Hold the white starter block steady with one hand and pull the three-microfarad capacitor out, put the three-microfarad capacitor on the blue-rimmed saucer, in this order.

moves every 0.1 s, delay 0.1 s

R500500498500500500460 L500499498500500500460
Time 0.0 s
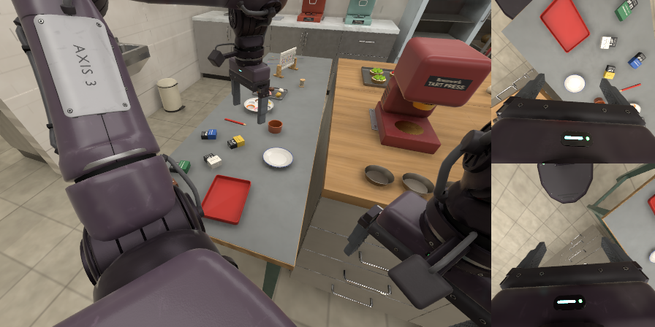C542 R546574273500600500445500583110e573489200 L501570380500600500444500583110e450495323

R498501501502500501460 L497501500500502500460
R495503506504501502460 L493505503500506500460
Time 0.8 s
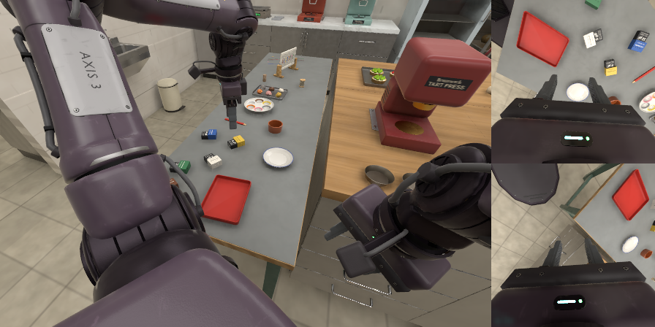C542 R535586297483592536455461580045e585501208 L483588393500600499500501600056e446500327

R479523541522504511500 L467536521501532500500
R479523541522504511500 L468536520501532500500
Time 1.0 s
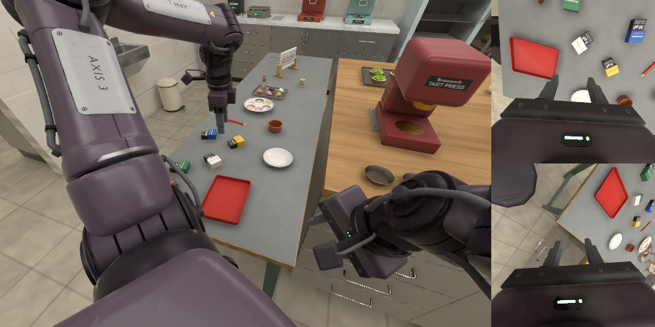C542 R530591306477583550461445574045e589508213 L476597398500600499524500597056e445503329

R480524540522504511500 L469538519501532500500
R481525539521504511500 L470540519501532500500e509514516
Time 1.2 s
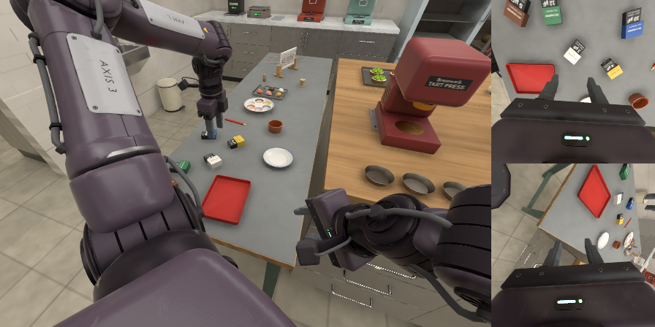C542 R527595313473575560467434567045e592516218 L471603401500600500542500591056e446506332

R483524535519504510500e507542525 L475537516501530500500e510515516
R487521528517503508500 L481532511501525500500
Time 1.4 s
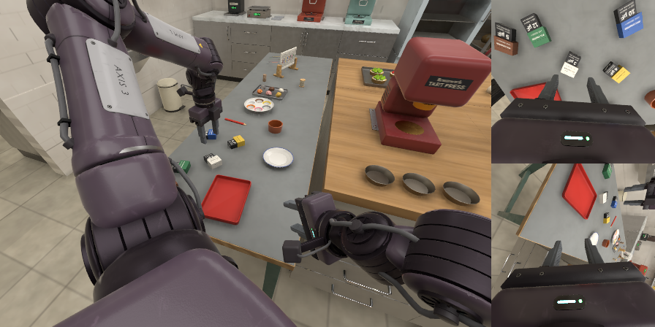C542 R522602323469561573476421556045e593525223 L464614405500600499565500576056e448508335

R491517520514502506500 L487526506501519500500
R494513513510502504500 L493520502501514500500
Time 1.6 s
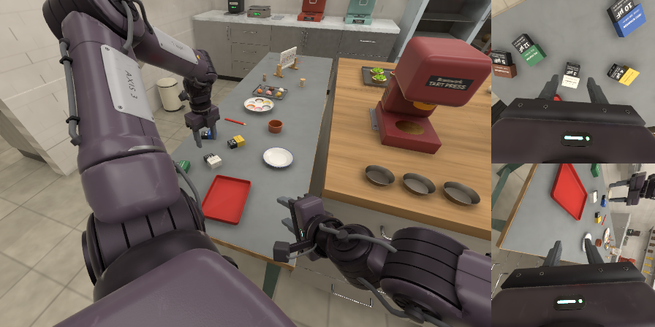C542 R521605326468555578479416550045e594532226 L462618407500600499573500568056e448511337

R496509508507501503500 L497513501501510500500
R497505504504501502500 L499508499500506500500
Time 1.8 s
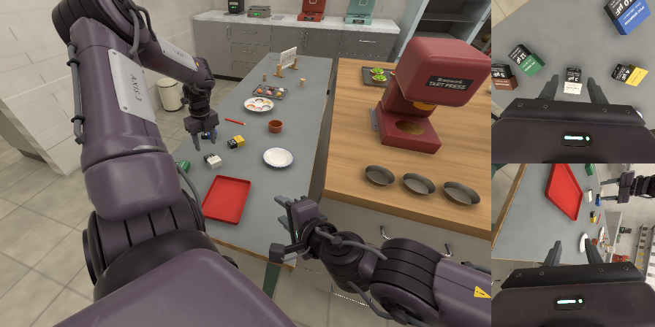C542 R520607328468550581481413546045e594537228 L461622407500600500578500562056e449513338

R499502501502501501500 L500503499
R500500499501500500500
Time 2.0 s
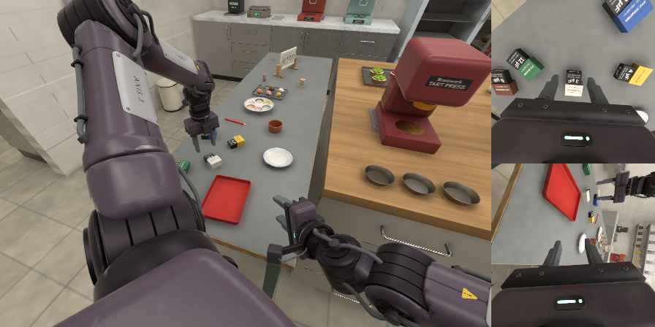C542 R520608329468548582483412545045e594538228 L461623407500600499580500560056e449514339

hold
hold
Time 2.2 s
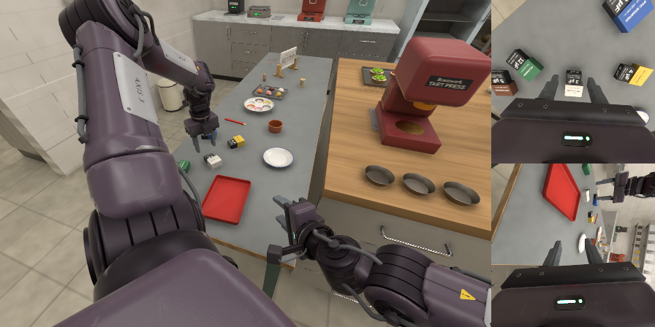C542 R520608329468548582482412545045e594538228 L461623408500600500580500561056e449514339

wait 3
R499499498 L499498497
L499497496
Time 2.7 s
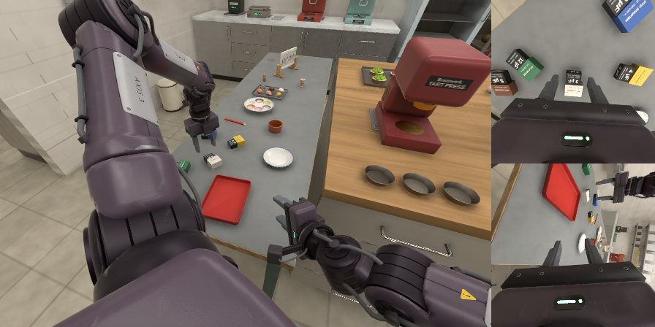C542 R520608329468548582482412545045e594538228 L461623407500600500580500561056e449514339

hold
R500499498
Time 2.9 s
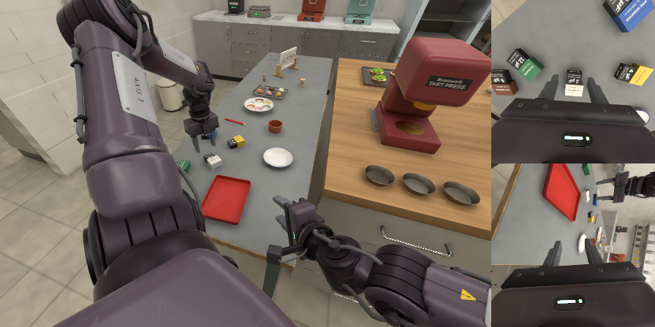C542 R520608329468548582482412545045e594538228 L461623407500600500580500561056e449513339

L500499499
L500500498
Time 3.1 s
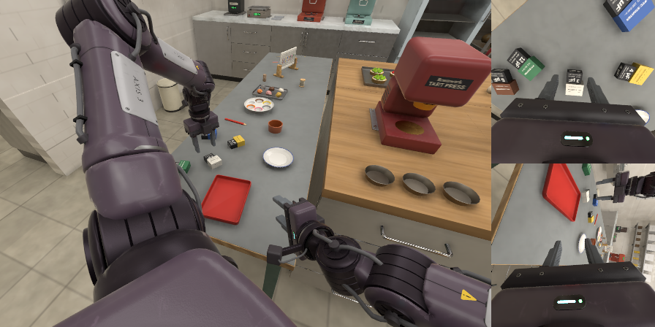C542 R520608329468548582482412545045e594538228 L461623407500600500580500561056e449513339

L502505496
L504510494
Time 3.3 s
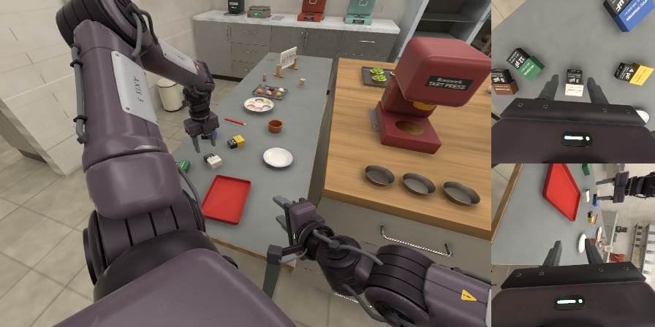C542 R520608329468548582482412545045e594538228 L461624407500600500580500561056e449514339

L505516493
L504520494
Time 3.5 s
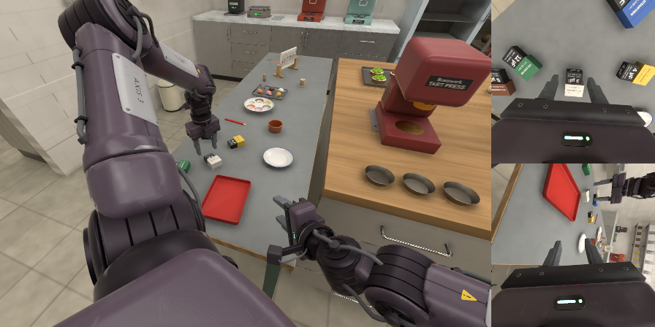C542 R520608329468548582482412545045e594538228 L463627406500600500580500561056e448515340

L502519496
L501514497501501500500
